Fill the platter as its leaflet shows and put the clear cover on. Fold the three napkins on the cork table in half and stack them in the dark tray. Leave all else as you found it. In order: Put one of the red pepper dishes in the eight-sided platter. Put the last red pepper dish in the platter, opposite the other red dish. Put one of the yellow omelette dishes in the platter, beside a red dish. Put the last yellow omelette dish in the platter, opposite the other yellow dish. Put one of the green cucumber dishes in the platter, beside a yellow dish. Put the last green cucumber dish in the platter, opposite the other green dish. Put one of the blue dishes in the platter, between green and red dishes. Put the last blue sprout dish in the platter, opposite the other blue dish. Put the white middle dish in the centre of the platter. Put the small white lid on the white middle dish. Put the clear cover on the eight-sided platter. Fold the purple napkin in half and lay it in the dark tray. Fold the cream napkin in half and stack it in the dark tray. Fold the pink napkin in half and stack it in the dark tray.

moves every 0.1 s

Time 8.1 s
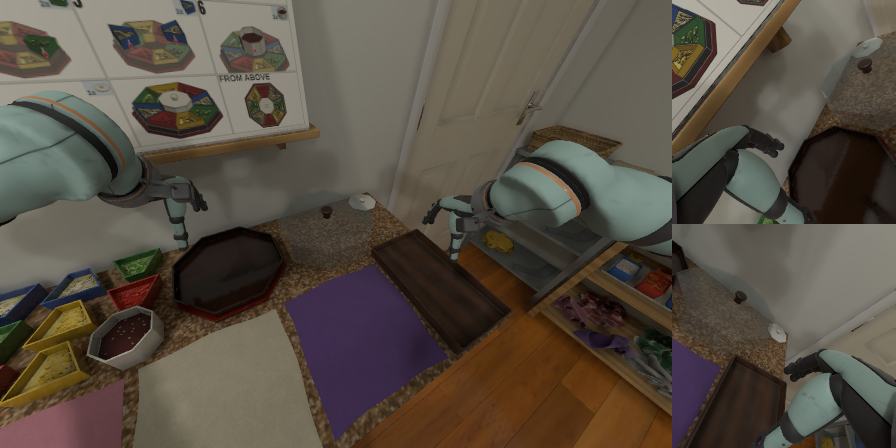C541 R554574321500600500484500599081t513490603i518589604m503589605e624540265 L442566317500600500516500401081t513510603i518411604m503411605e384543256 E491528

R500498499 L500499499
E507490
E523465
E545432
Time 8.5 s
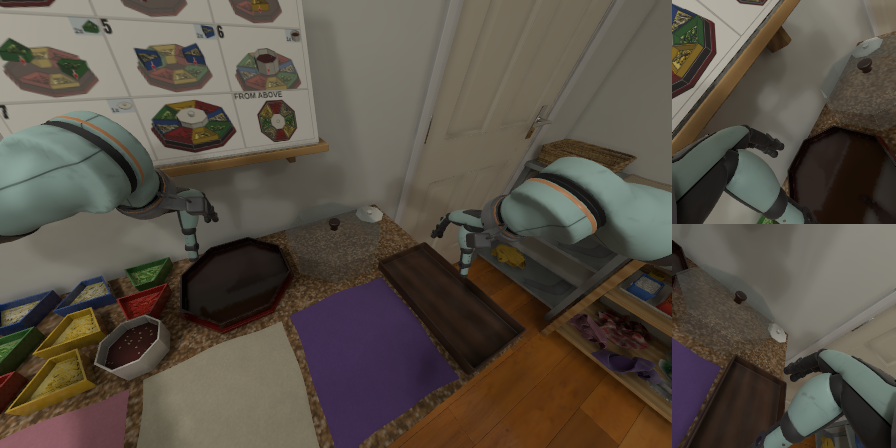C537 R559576318500600500490500599081t513490603i518589604m503589605e627542258 L447568320500600500510500401081t513510603i518411604m503411605e386545261 E494523

E565403
E576387
E574390
E560410
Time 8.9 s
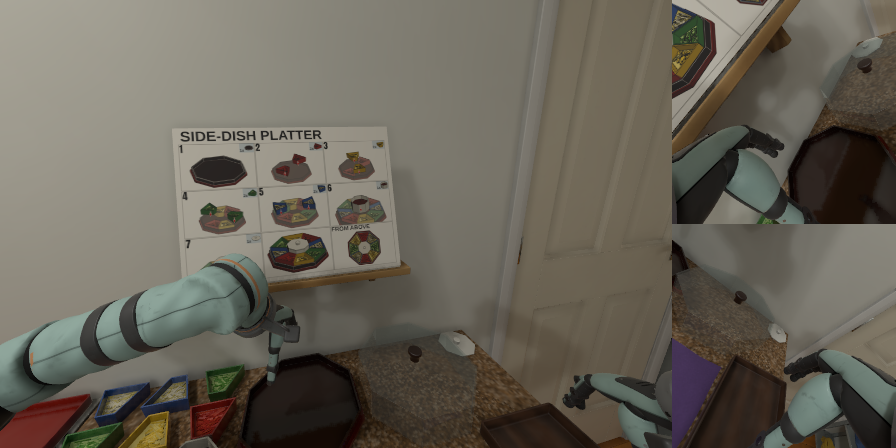C510 R585589294500600500521500598081t513490603i518589604m503589605e631555217 L479581330500600500479500402081t513510603i518411604m503411605e403558293 E512497

L499498499 E538444
hold
hold
hold
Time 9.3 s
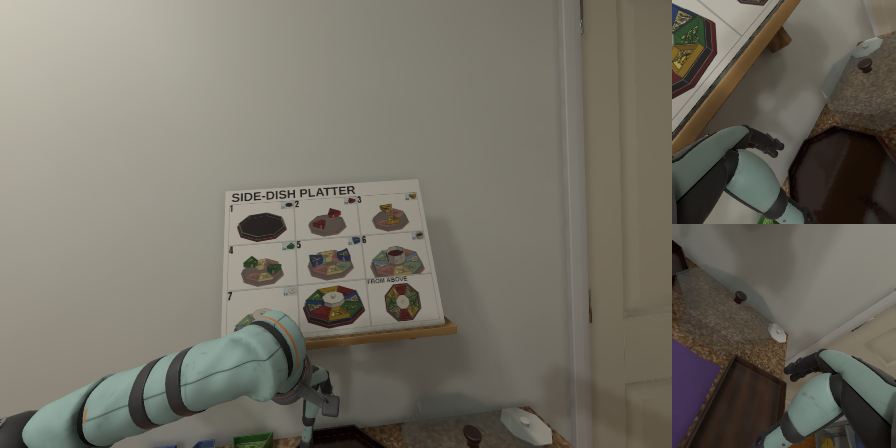C501 R591593287500600500530500595081t513490603i518589604m503589605e629559205 L489585333500600500470500405081t513510603i518411604m503411605e410562303 E517489

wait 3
E501502
E510518
E526547
E545582
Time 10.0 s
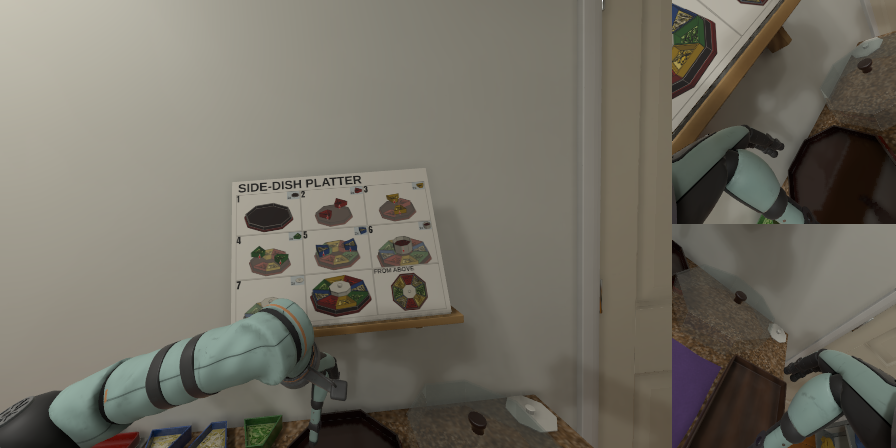C505 R593591283500600500533500594081t513490603i518589604m503589605e628557200 L493583333500600500467500406081t513510603i518411604m503411605e413560306 E520493

R499499499 E561609
E569623
E568620
E557600
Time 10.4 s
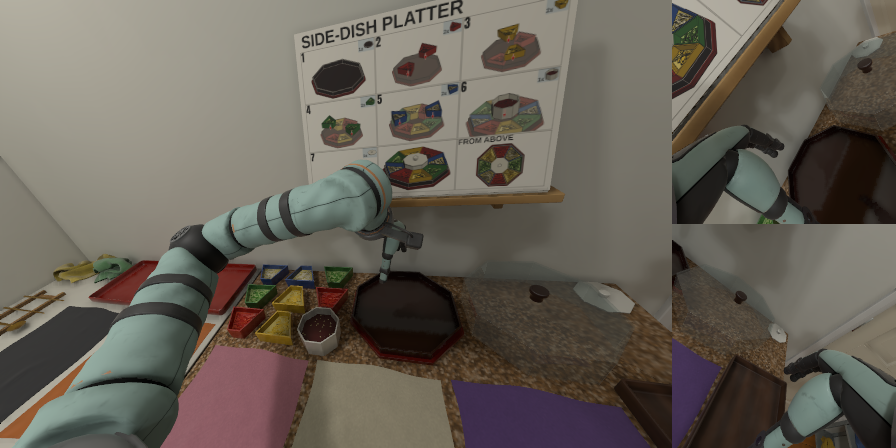C532 R607578257500600500557500582081t513490603i518589604m503589605e619544167 L524571331500600500443500418081t513510603i518411604m503411605e440547326 E535521

E538567
hold
hold
hold
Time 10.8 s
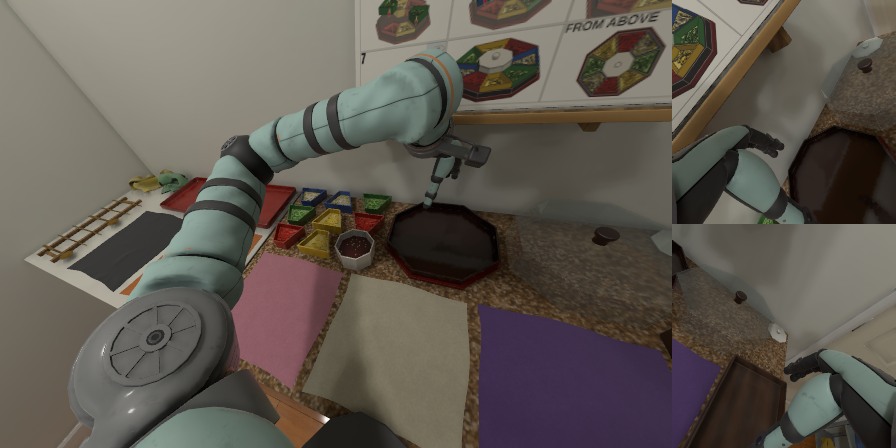C543 R612573245500600500567500574081t513490603i518589604m503589605e613539155 L538566329500600500433500425081t513510603i518411604m503411605e454542335 E543534

hold
hold
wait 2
E488502
E462507
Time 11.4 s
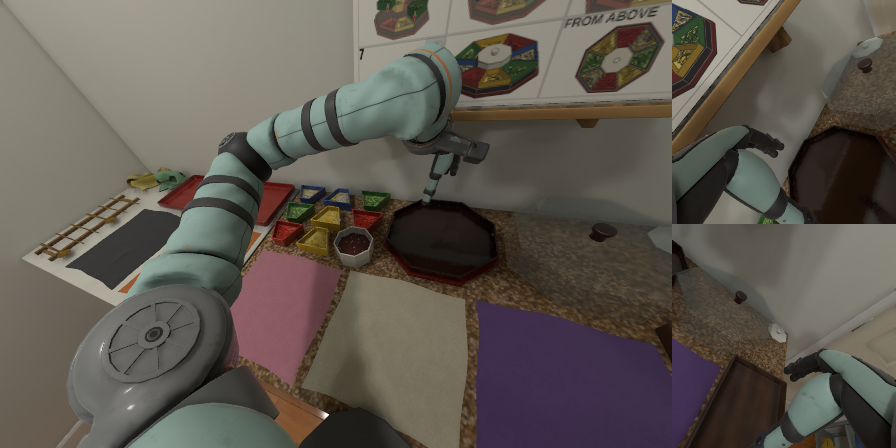C544 R611573248500600500565500576081t513490603i518589604m503589605e614539158 L536565330500600500435500424081t513510603i518411604m503411605e451542334 E542535

E428513
E398519
E379523
E377523
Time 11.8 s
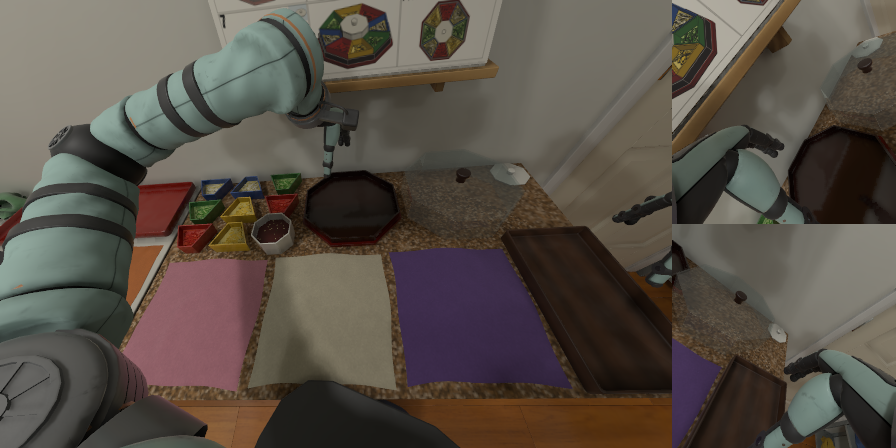C552 R591569293500600500527500596081t513490603i518589604m503589605e632535212 L488562336500600500473500404081t513510603i518411604m503411605e410538304 E517539

E392520
E422514
hold
hold
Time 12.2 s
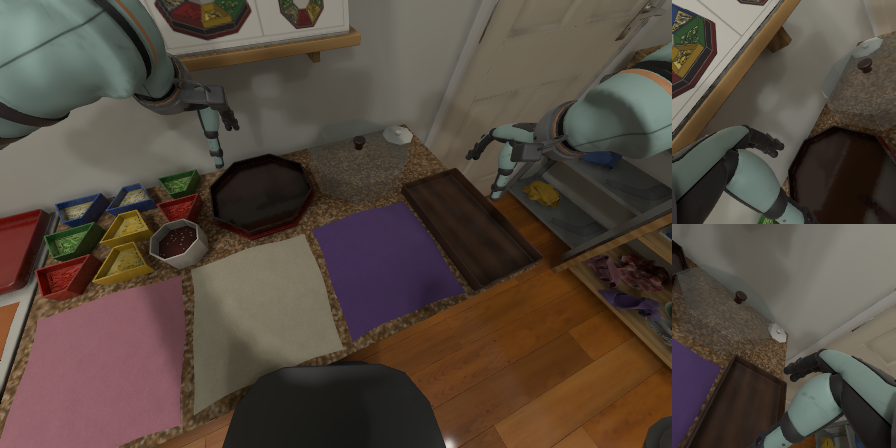C556 R565568318500600500496500600081t513490603i518589604m503589605e628534255 L453560327500600500504500400081t513510603i518411604m503411605e389537273 E498543

hold
hold
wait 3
E507499
E530493
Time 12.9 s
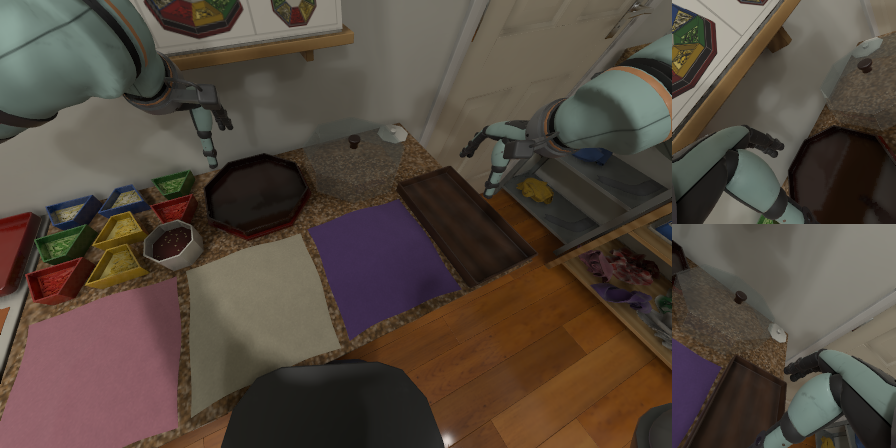C556 R564568319500600500495500600081t513490603i518589604m503589605e628534256 L453560327500600500505500400081t513510603i518411604m503411605e389537272 E497543

E561484
E587477
E596475
E582479
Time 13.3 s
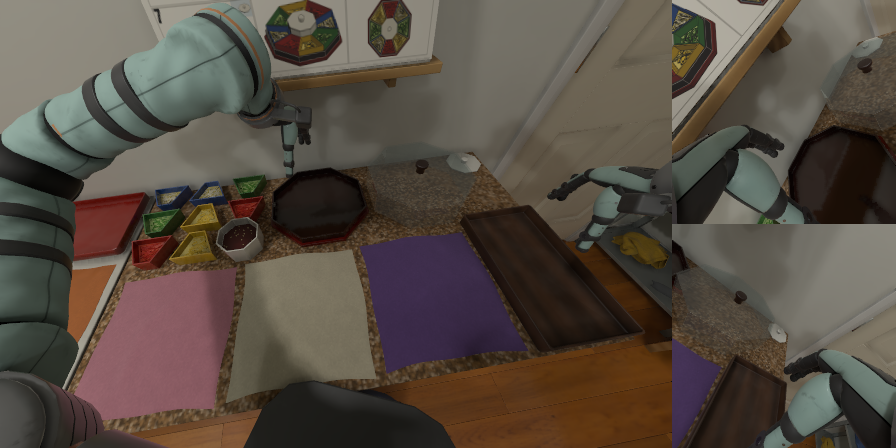C551 R590570294500600500526500597081t513490603i518589604m503589605e632536214 L486562336500600500475500403081t513510603i518411604m503411605e408539302 E515538

E552487
hold
hold
hold
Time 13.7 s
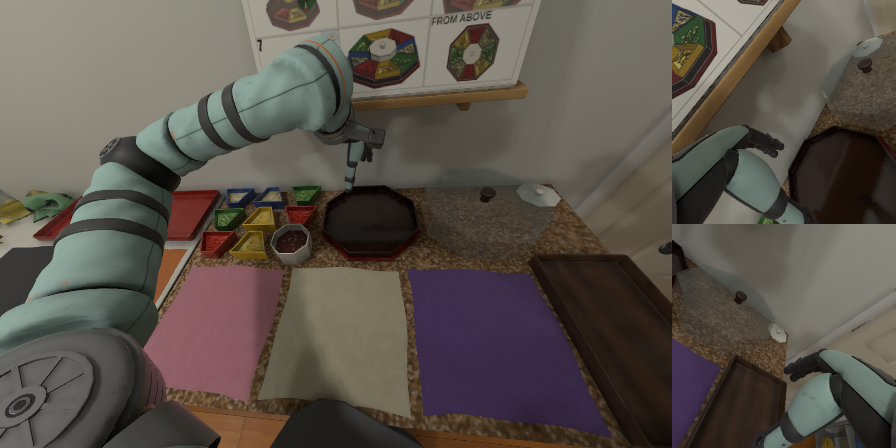C547 R600571277500600500542500591081t513490603i518589604m503589605e628537191 L505564336500600500458500409081t513510603i518411604m503411605e423540317 E526536

hold
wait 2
L496501499500499500500t500497501i500503501m500503500
L491504500500498500500t500495501i500505501m500505500
L483509503500496500500m500505500
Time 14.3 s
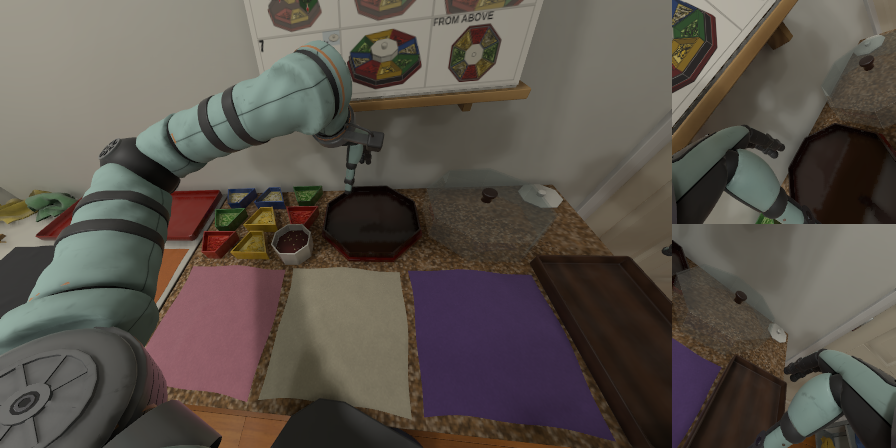C547 R601571277500600500542500591081t513490603i518589604m503589605e628537191 L504565336500600500459500409081t513508604i518414605m503413605e422541316 E526536

L475514505500493500500t500494501i500504501
L469519506500491500500t500484502i500511501m500506500
L465522506500490500500t500501500i500500499m500501500
L464523507500491500500t500504499i500497499
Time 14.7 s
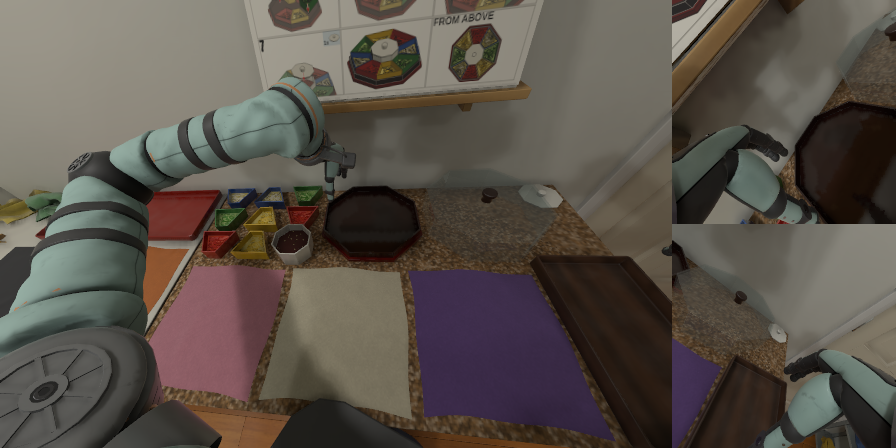C547 R601571277500600500542500591081t513490603i518589604m503589605e628537191 L491573339500600500471500404065t513498606i518422606m503418605e410543311 E526536

L465523509500491500500
L466523511500491500500
L468524513500492501500
L470524515500493501500
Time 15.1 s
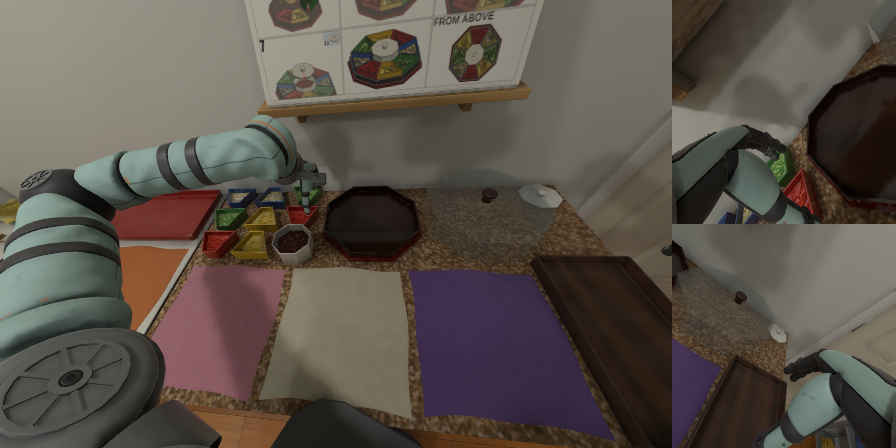C547 R601571277500600500542500591081t513490603i518589604m503589605e628537191 L477585344500600500484500401076t513505604i518416605m503417605e399544304 E526536

L473523516500494500500
L477520514500495500500
L483515511501496500500
L489509508
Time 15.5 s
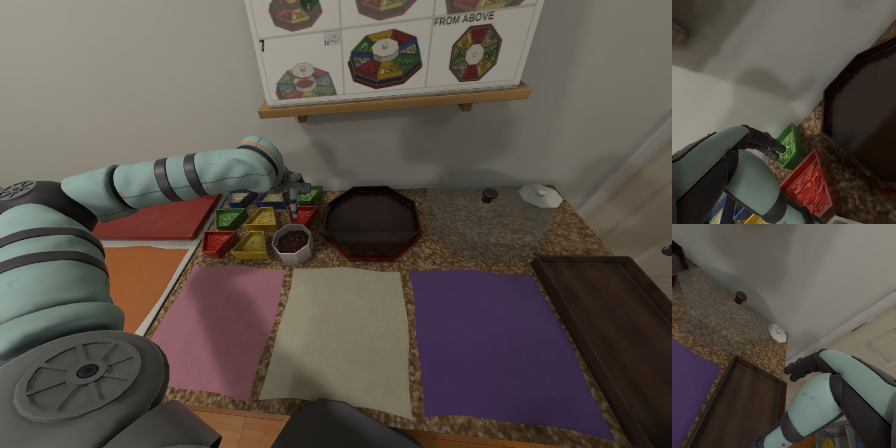C547 R601571277500600500542500591081t513490603i518589604m503589605e628537191 L468593350500600500491500400076t513505604i518416605m503417605e394545300 E526536

L493505504
L496502501
L499499500500499500500
hold
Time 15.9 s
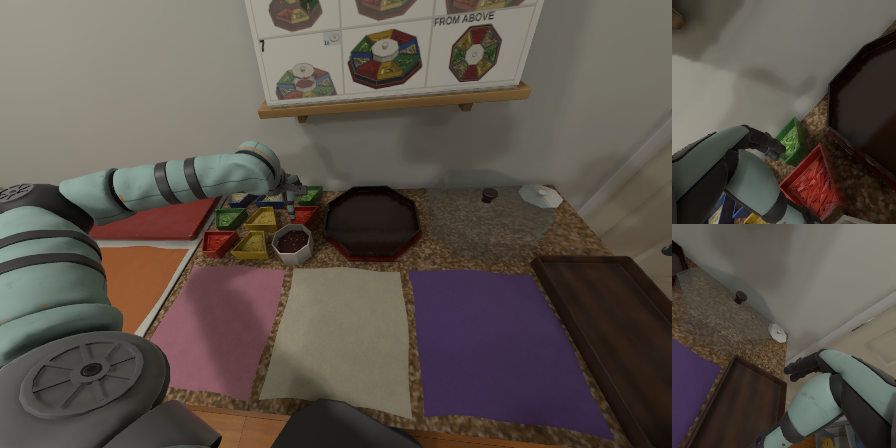C547 R601571277500600500542500591081t513490603i518589604m503589605e628537191 L465596352500600500492500400076t513505604i518416605m503417605e394545299 E526536

hold
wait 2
L500498498
L500497498
hold
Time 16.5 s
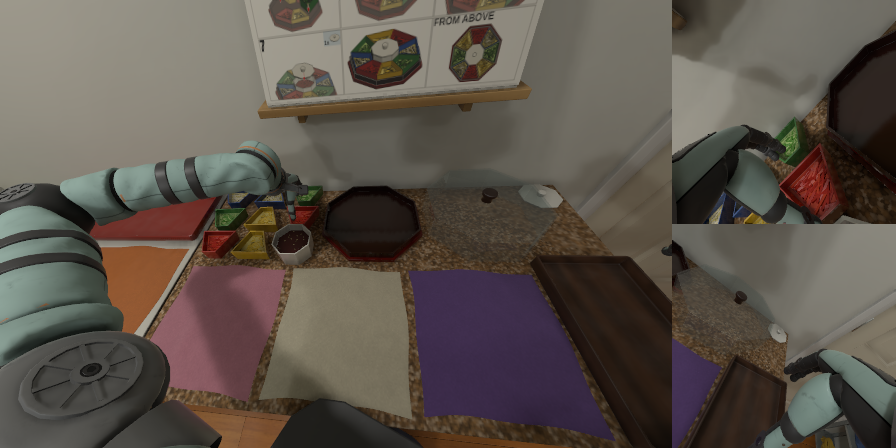C547 R601571277500600500542500591081t513490603i518589604m503589605e628537191 L465596352500600500493500400076t513505604i518416605m503417605e394545299 E526536

hold
hold
L499500500
L500503502
L500507504
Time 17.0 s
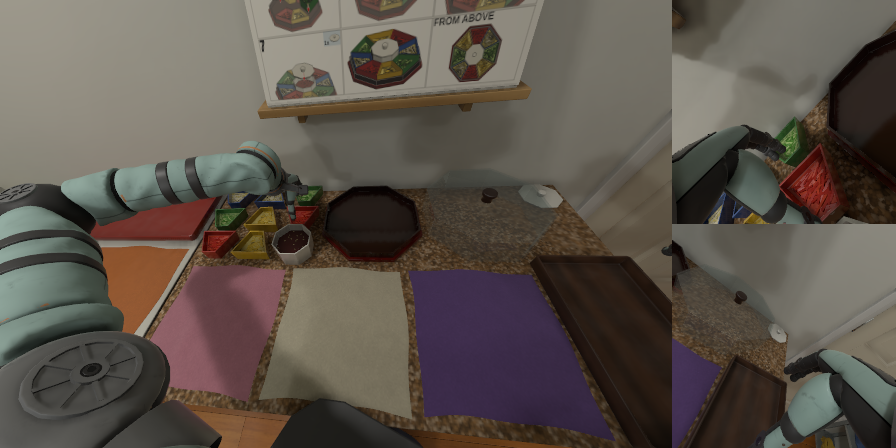C547 R601571277500600500542500591081t513490603i518589604m503589605e628537191 L465596352500600500493500400076t513505604i518416605m503417605e394545300 E526536

L500510505
L500511503500501500500
L499511501
L499507497
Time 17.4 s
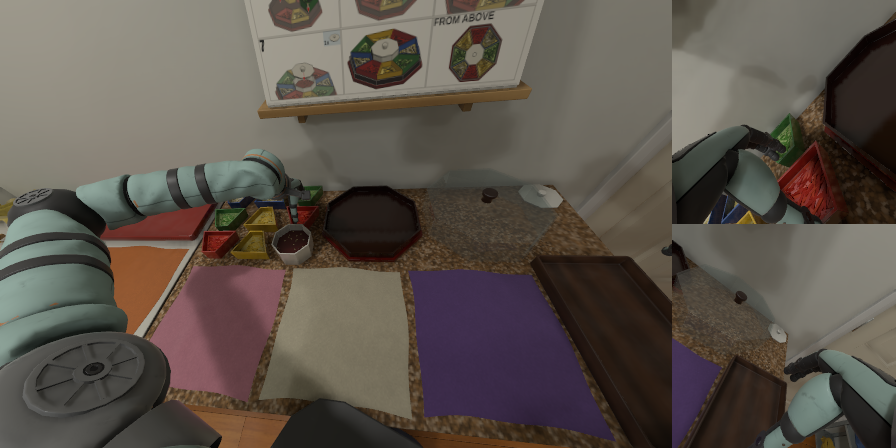C547 R601571277500600500542500591081t513490603i518589604m503589605e628537191 L465602354500600500492500400076t513505604i518416605m503417605e395549300 E526536

L499503494
L499500494
L499499494
L500498494
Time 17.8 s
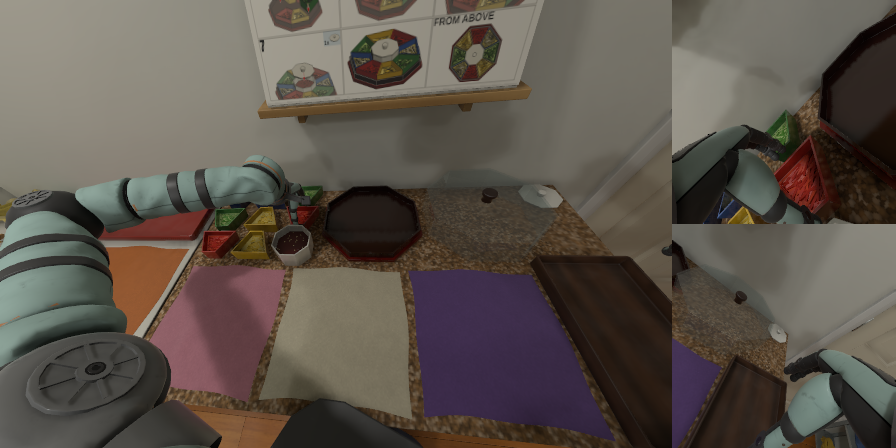C547 R601571277500600500542500591081t513490603i518589604m503589605e628537191 L465603352500600500492500400075t513504604i518416605m503417605e394548299 E526536

L500498495
Lt500502500
L499499498
hold
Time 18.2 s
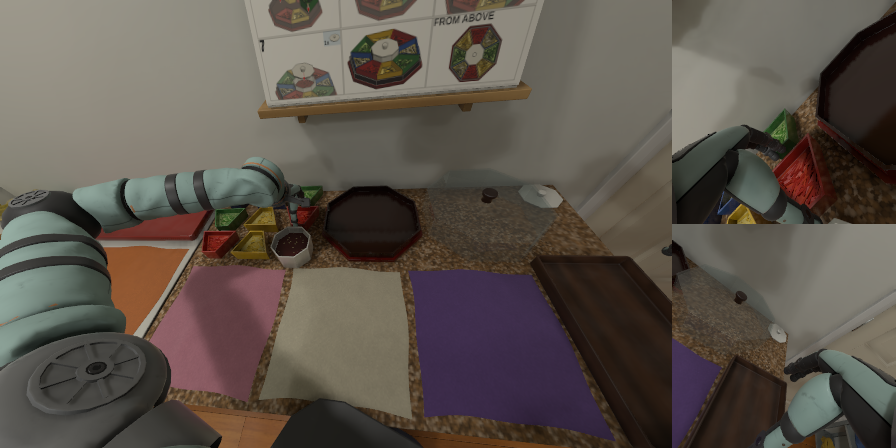C547 R601571277500600500542500591081t513490603i518589604m503589605e628537191 L465603351500600500492500400075t513504605i518416605m503417605e394548299 E526536

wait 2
L500498499t499502499
L500499500
L501500501
L501501502
L500503501t500499500
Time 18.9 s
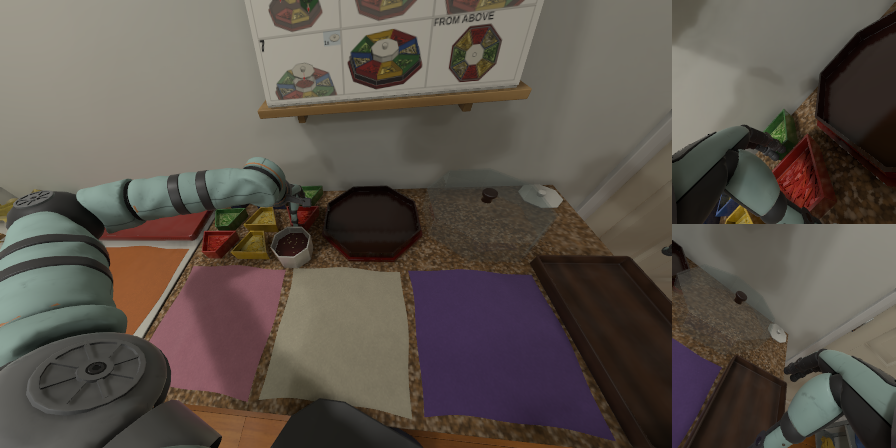C547 R601571277500600500542500591081t513490603i518589604m503589605e628537191 L465603352500600500492500400077t512506604i518416605m503417605e394549300 E526536

L500505500
L500504499
L500502499
L500501499
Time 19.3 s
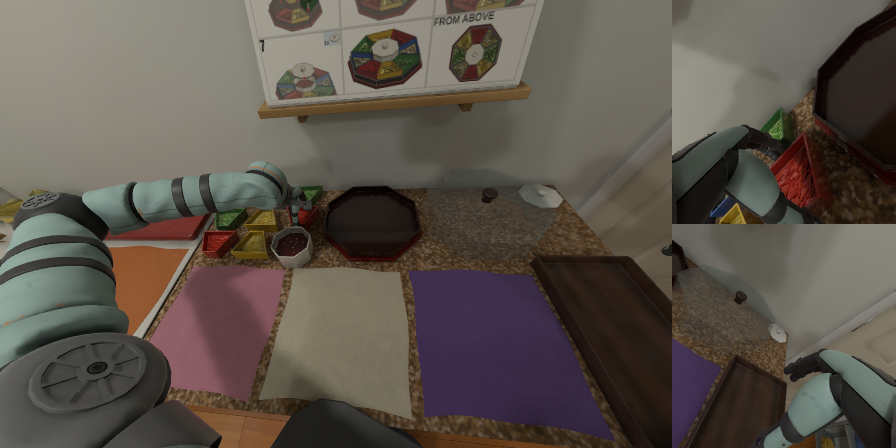C547 R601571277500600500542500591081t513490603i518589604m503589605e628537191 L465606352500600500492500400076t512505604i518416605m503417605e394550300 E526536

hold
hold
L499499499
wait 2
Lt500496500i500503500m500503500
Lt500493500i500506500m500505500
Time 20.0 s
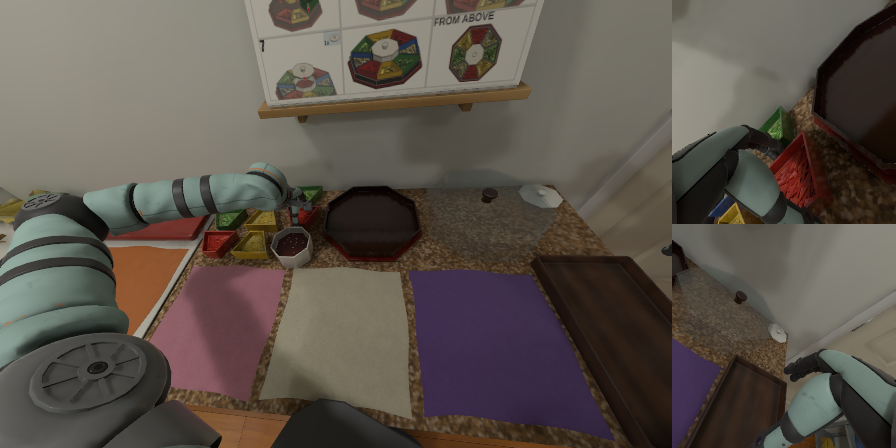C547 R601571277500600500542500591081t513490603i518589604m503589605e628537191 L465606352500600500492500400074t512504604i518417605m503417605e394550300 E526536

Lm500505500
Lt500494500i500502500m500505500
Lt500497500i500501500m500501500
Lt500492501i500505501m500502500
Lt501487501i500509501m500504500
Lt501484500i500511501m500505500
hold
Lm500505500
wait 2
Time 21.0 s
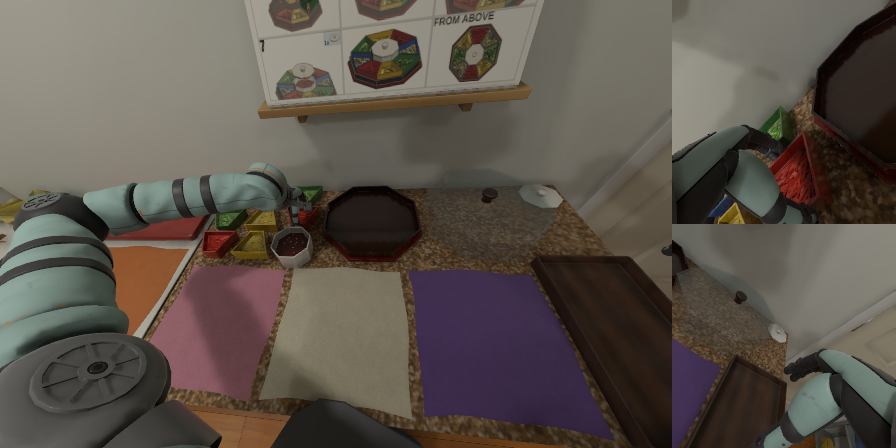C547 R601571277500600500542500591081t513490603i518589604m503589605e628537191 L465606352500600500492500400064t513498604i518422605m504421605e394551300 E526536

L500496499
L500493499
L500489499
L500485499
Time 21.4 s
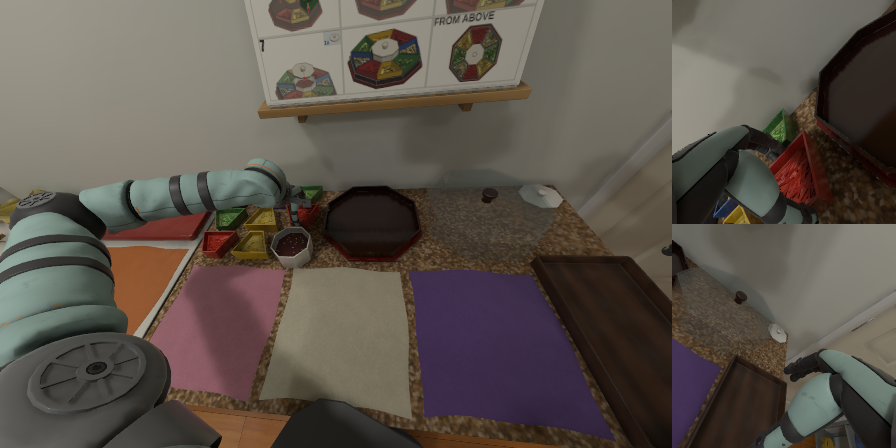C547 R601571277500600500542500591081t513490603i518589604m503589605e628537191 L465604352500600500492500400064t513498604i518422605m504421605e394549300 E526536

L504480499
L510479499
L521486499
L530493499
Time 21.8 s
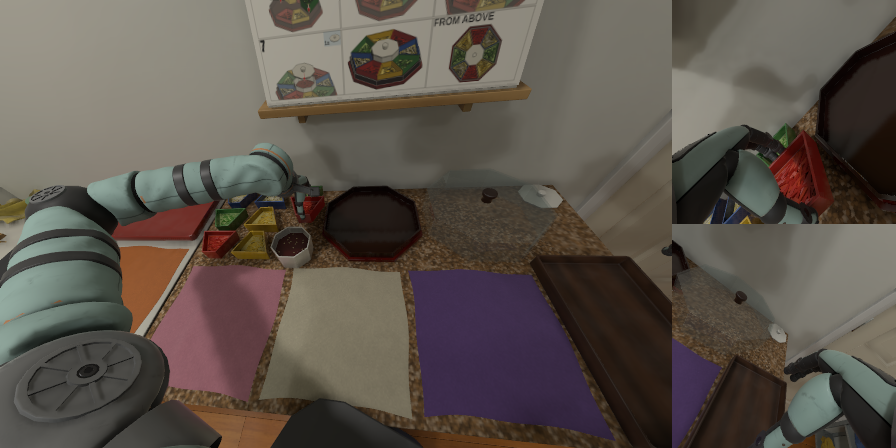C547 R601571277500600500542500591081t513490603i518589604m503589605e628537191 L472597352500600500492500400064t513498604i518422605m504421605e398549303 E526536

L536496499
L537497499
L537498498
L536498498
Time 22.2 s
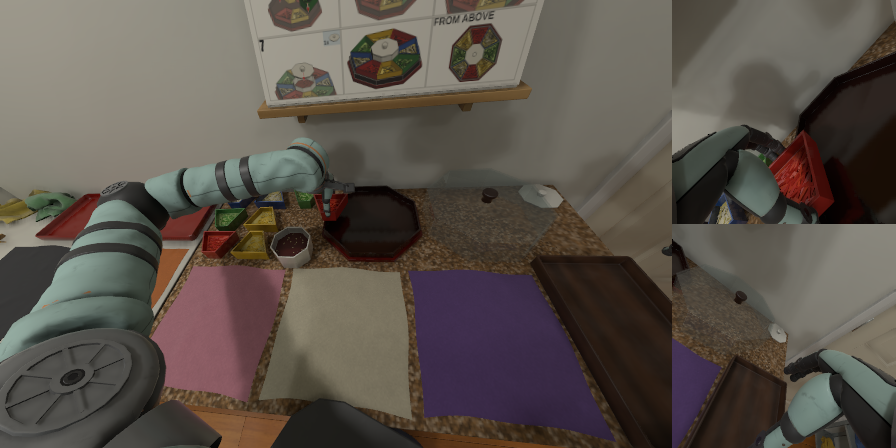C547 R601571277500600500542500591081t513490603i518589604m503589605e628537191 L488597352500600499492499400064t513498604i518422605m504421605e411555311 E526536

L536498499
L536499499
L533499501
L529500505
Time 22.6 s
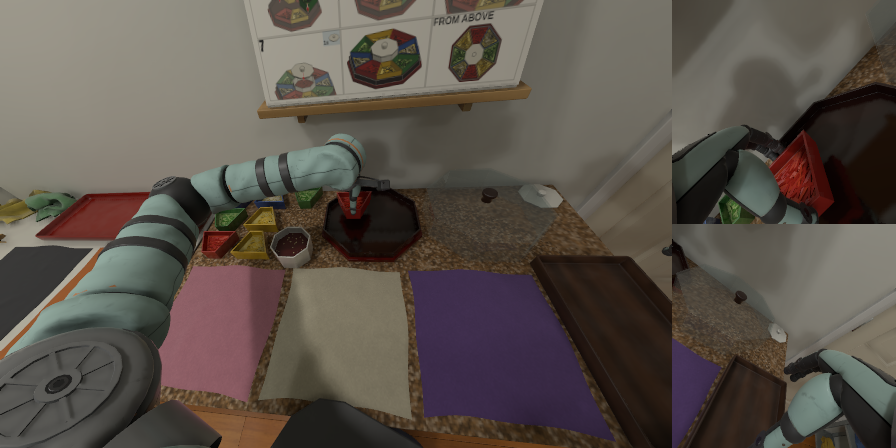C547 R601571277500600500542500591081t513490603i518589604m503589605e628537191 L502597352500600500492499400064t513498604i518422605m504421605e426559317 E526536

L523502509
L517504512
L512505514
L509504515
